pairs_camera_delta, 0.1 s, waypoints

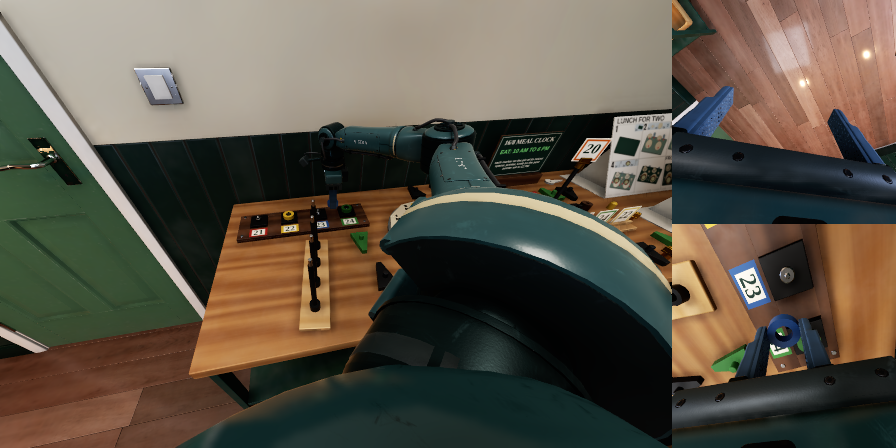R -10 -75 742, -1 77 64, -8 -64 77, 34. L -473 395 -30, -1 77 64, -50 55 -66, 110. Base. Head -53 40. Camera 504, 0 -77 -64

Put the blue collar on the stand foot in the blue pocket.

R: position x=-49 y=+3 z=+17 rotation rx=+0.0 ry=-4.9 rz=-3.5 grip=-12 | L: position x=-1 y=+0 z=+0 rotation rx=+0.0 ry=+0.2 rz=-0.2 | base forward=+0 left=+0 turn_left=+0.0 | head pan=+0.4 tilt=+0.0
